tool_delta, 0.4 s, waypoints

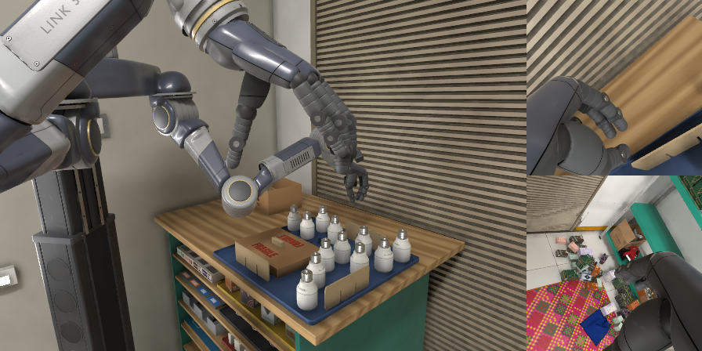R 21 75 360, 0 100 0, 98 0 -21, 96, tips 15 -12 123, 21 106 124, 4 106 125, -13 107 122, -28 104 102. L 280 356 1048, 4 100 5, -83 6 -55, 12, tips 14 -33 124, 24 -60 125, 6 -61 125, -10 -40 66, -21 -39 59. Base. Camera 510, -1 25 97, 100 4 0

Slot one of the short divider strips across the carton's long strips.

R500500500500500500500 L540503552500501500500t500500500i500500500m500500500r500500499l501500500 B500500500
